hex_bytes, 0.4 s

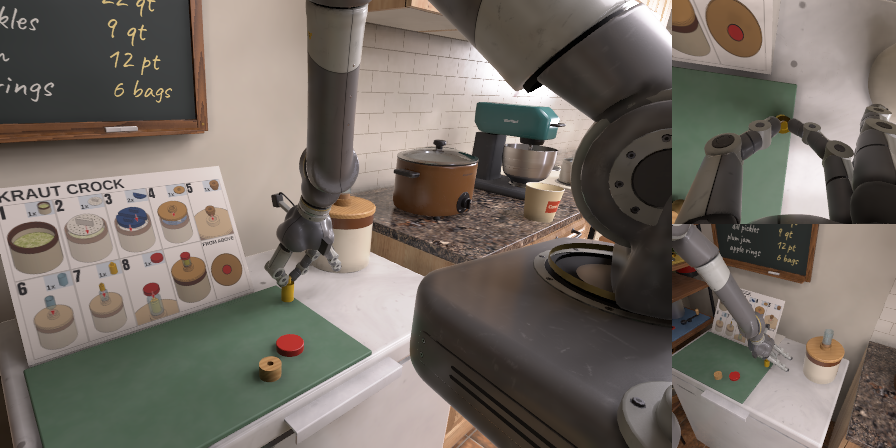R -78 399 783, -26 92 30, 69 -4 72, 8, tips 0 -17 176, 30 111 168, 0 14 178, -30 115 165. Camera 472, 2 34 94, 100 -5 0

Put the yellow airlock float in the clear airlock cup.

9818DA5927D1801860FFF8007CB81480080680080083E81C8007FA7FD
